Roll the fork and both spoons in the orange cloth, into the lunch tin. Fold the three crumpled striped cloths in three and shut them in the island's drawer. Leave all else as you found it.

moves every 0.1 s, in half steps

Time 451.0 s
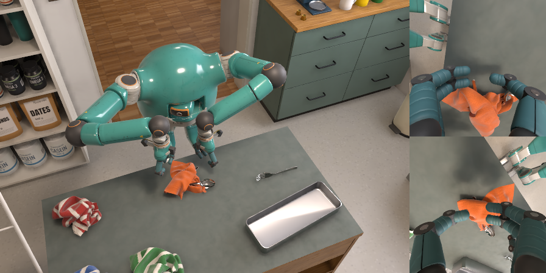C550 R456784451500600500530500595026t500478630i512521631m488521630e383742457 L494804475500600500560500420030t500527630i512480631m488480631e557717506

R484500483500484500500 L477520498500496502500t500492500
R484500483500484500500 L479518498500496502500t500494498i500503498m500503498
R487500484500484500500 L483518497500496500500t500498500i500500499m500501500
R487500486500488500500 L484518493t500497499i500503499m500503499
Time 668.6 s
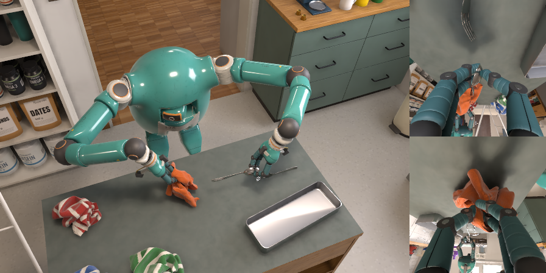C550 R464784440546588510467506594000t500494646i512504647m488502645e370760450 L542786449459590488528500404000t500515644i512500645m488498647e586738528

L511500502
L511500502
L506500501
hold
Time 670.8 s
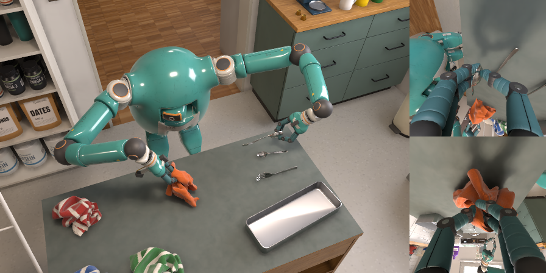C550 R465784440546588510467506594000t500494646i512504647m488502645e370760450 L574794503444581518538545419000t500515644i512500645m488498647e594737565

L520528539520502506500
L515526526513502504500
L512528518
L509528513
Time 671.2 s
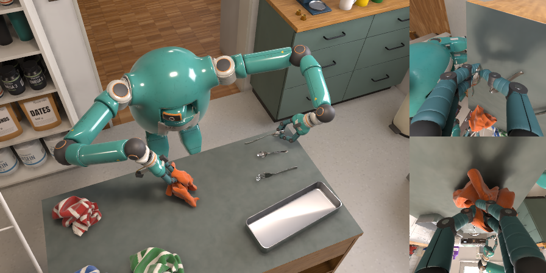C550 R465784439546588510467506594000t500494646i512504647m488502645e370760450 L577800509442578525537552423000t500515644i512500645m488498647e594739566

L503526507
L503516504
hold
L500500500
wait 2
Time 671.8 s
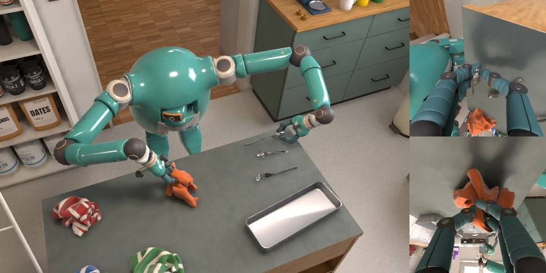C550 R465784440546588510467506594000t500494646i512504647m488502645e370760450 L577803510442578525537552423000t500515644i512500645m488498647e594740566

L500502500
L500506500
L500508500
L500508498
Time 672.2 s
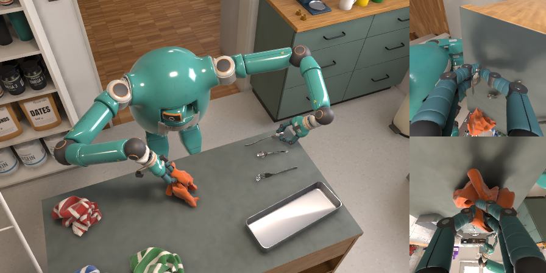C550 R465784440546588510467506594000t500494646i512504647m488502645e370760450 L577804510442578525537552423000t500515644i512500645m488498647e594740566

L498508500
L498508500
L500506500
L500506500
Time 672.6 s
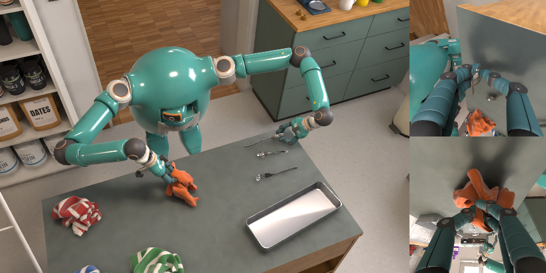C550 R465784440546588510467506594000t500494646i512504647m488502645e370760450 L577805509442578525537552423000t500515644i512500645m488498647e595740565

L500504500
L500502500
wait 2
Lt500484493i500513493m500512494
Lt500501500i500501500m500501500
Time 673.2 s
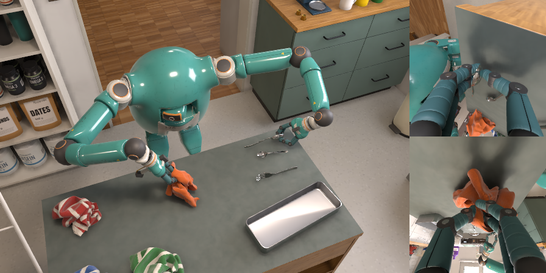C550 R465784440546588510467506594000t500494646i512504647m488502645e370760450 L577806509442578525537552423000t500515644i512500645m488498647e595740565

Lt500501500i500499500m500499500
Lt500502500i500497500m500497500
Lt500502500i500496500m500496500
Lt500507500i500487500m500488499
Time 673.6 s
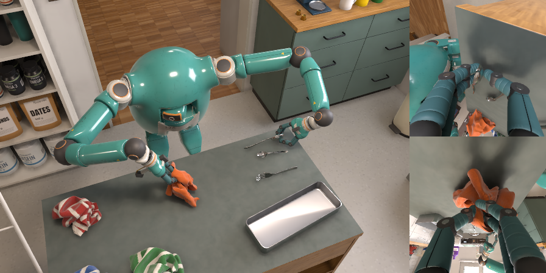C550 R465784440546588510467506594000t500494646i512504647m488502645e370760450 L577806509442578525537552423006t500519645i512497645m488495647e595740565

Lt500509500i500484500m500485499
Lt500507501i500487501
Lt500506501i500492501m500493500
L500502500t500506501
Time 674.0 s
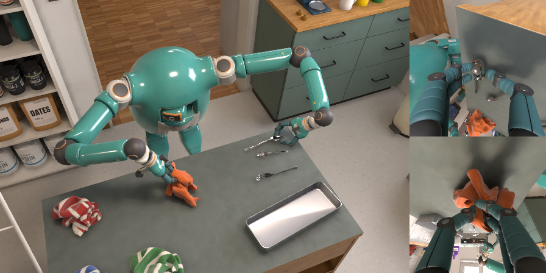C550 R464784440546588510467506594000t500494646i512504647m488502645e370760450 L577806510442578525537552423025t500524644i512483646m488482646e595740565

Lt500506501
Lt500507502
Lt500508502
hold
Lt500509502
Lt500510502
hold
Lt500511502
hold
Lt500512502
Lt500512503
hold
Lt500513503
hold
Lt500514502
hold
Lt500514502
Lt500515502
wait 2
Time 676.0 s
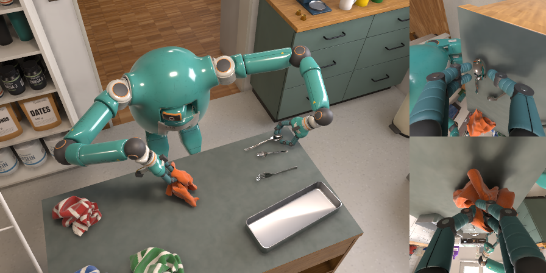C550 R464784440546588510467506594000t500494646i512504647m488502645e370760450 L577805510442578525537552423029t500527645i512481646m488481646e595740566

Lt500515502
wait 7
Lt500515501
hold
hold
Lt500515502
hold
Lt500514502
hold
hold
hold
hold
hold
Lt500513502
Lt500513503
hold
hold
hold
hold
hold
Lt500513502
hold
hold
hold
hold
hold
hold
Lt500512502
hold
hold
hold
hold
hold
hold
R502494500 L502502498t500515501i500496500m500496500
R504468499498500498500 L502476498t500527499i500486500m500486500
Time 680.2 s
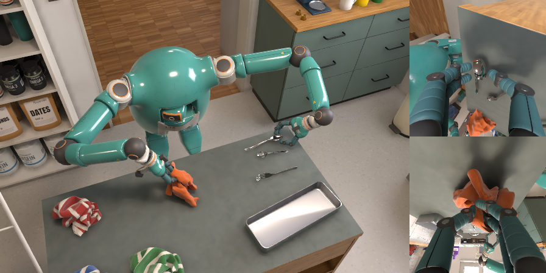C550 R464784440546588510467506594000t500494646i512504647m488502645e370760450 L577805510442578525537552423030t500528645i512481646m488481646e595740566

R506442501496500499500 L501448496498498500500t500533498i500484500m500484500
R507432503495500497500 L495440495491498504500t500516498
R505436503495500495500 L486446492481498508500t500495500i500493500
R505440503497500494500 L471452479476498511500t500485501
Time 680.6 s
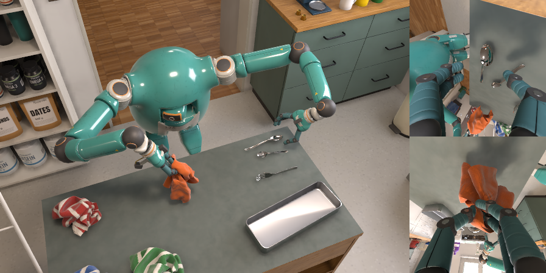C550 R466771440548587507467510594000t500494646i512504647m488502645e372754449 L576794508440578518536547419071t500554644i512466646m488466646e594737570

R506442501497500494500 L459456467474498513500t500484501
R507446503497498494500 L447462459474500513500t500489500
R507448503497498494500e508474498 L442466454474498511500t500494500
R507448503497500493500 L438470451472498512500
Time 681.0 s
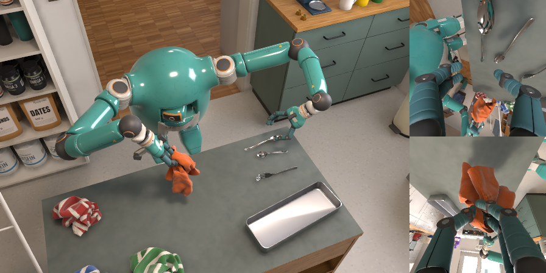C550 R467758441552585506467514593000t500494646i512504647m488502645e375749448 L565785499434575503534533412056t500538645i512465646m488465646e593735572

R507450503497500493500 L438476451472498514500
R507452503495500495500 L442482454476496513500
R507456503495500495500 L447488455480496514500
R507456505495498495500 L449490457482498514500e501498484
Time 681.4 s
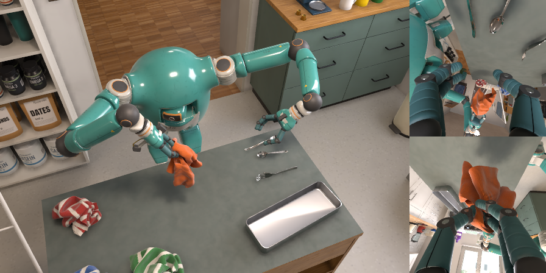C550 R469746442556583503467519593000t500494646i512504647m488502645e378743448 L550780488426566487533519407055t500537645i512465646m488465646e593736569

R507456505495498495500 L447492457483498516500
R507458503495500495500 L447492457485498515500
R507458503495500495500 L447498457485496515500
R507458505495498495500 L445496458484496513500
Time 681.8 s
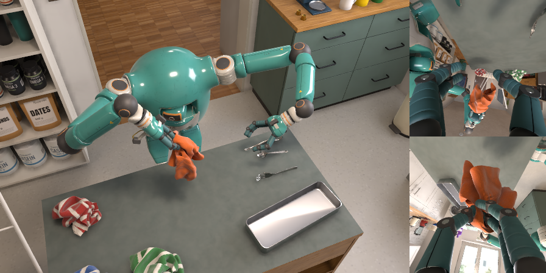C550 R470738442559581500467523592000t500494646i512504647m488502645e380740448 L540778479420557480532512406055t500537645i512465646m488465646e594737565

R507460507495498495500 L445496458484498513500
R507462505495500495500 L445496456485498515500
R507464505495500495500 L444498454485498515500
R505466505495500495500 L442500454485498515500e500514459
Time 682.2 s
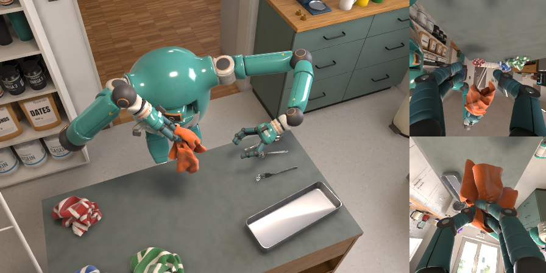C550 R472729443562579498468528590000t500494646i512504647m488502645e382736448 L527777469415545473533504406055t500537645i512465646m488465646e594740557

R505470505495500495500 L445502458486496513500e498514460
R505482503 L466500474491498508500e499512476
R502494502 Le501506494
L500500498
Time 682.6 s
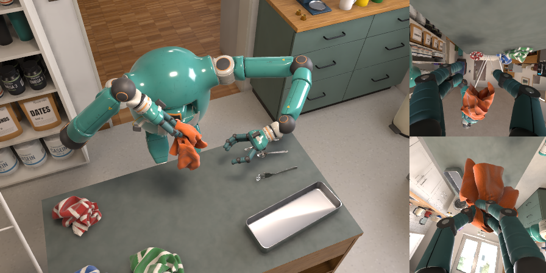C550 R473725444563577496468531590000t500494646i512504647m488502645e383734448 L520777463413538469533500406055t500537645i512465646m488465646e594742551

hold
L500502500
hold
hold
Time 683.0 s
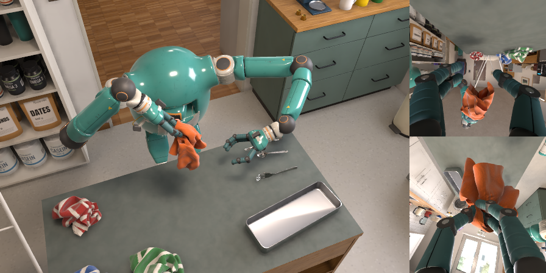C550 R473725444563577496468531590000t500494646i512504647m488502645e383734448 L520777463413538469533500406055t500537645i512465646m488465646e594742551

hold
hold
hold
hold
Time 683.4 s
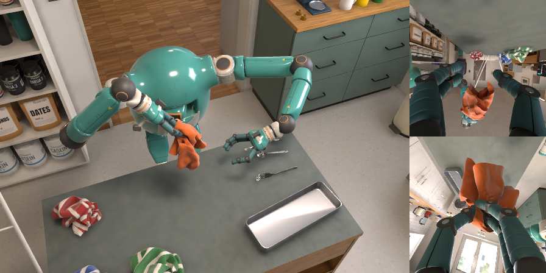C550 R473725444563577496468531590000t500494646i512504647m488502645e383734448 L520777463413538469533500406055t500537645i512465646m488465646e594742551

hold
hold
hold
L478492500494500513500t500495500i500505500m500505500
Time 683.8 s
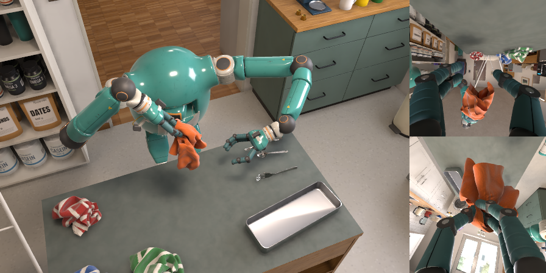C550 R473725444563577496468531590000t500494646i512504647m488502645e383734448 L519777463412536469534500406055t500537645i512465646m488465646e594742551

L457482498489500527500
L449480498488498533500m500505500
L449480498488498533500t500495500i500505500m500504500
L448480496488500533500t500492499i500506499m500506499e500540478
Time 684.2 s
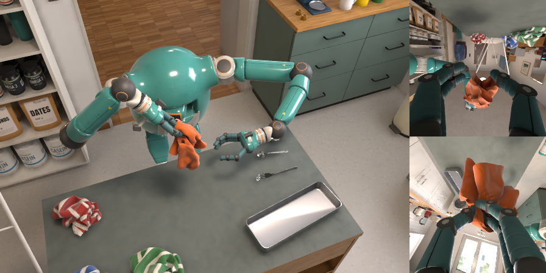C550 R473725444563577496468531590000t500494646i512504647m488502645e383734448 L508772462407512466534499406043t500531645i512470646m488470647e595749548

L448480496488500533500t500498500i500503500m500502500
L448482496490500532500t500490498i500508499m500509499
L450482495490500532500t500502501i500499501m500499501
L452482495488500533500
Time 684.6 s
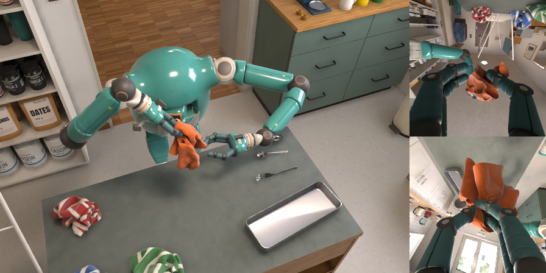C550 R473725444563577496468531590000t500494646i512504647m488502645e384734448 L497767461407486467534500406034t500525645i512475646m488475646e594761542

L456484494490500531500t500505501
L473490497493500518500m500498500
hold
hold
L500500500
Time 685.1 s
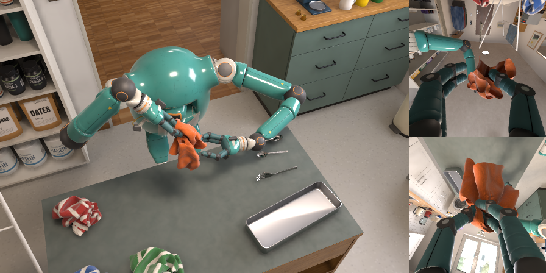C550 R473725444563577496468531590000t500494646i512504647m488502645e384734448 L492765461409474468534499406040t500529645i512472647m488472647e591772538

hold
hold
hold
hold
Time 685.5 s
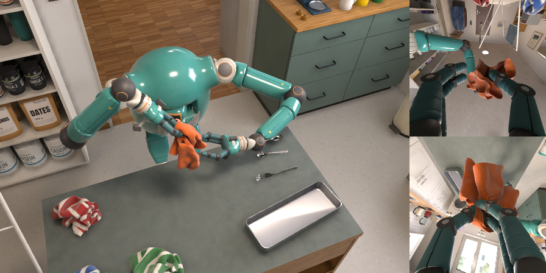C550 R473725444563577496468531590000t500494646i512504647m488502645e384734448 L492765460409474468534500406040t500529645i512472647m488472647e591772538

hold
L485496495500500502500
L471490489
L465488488
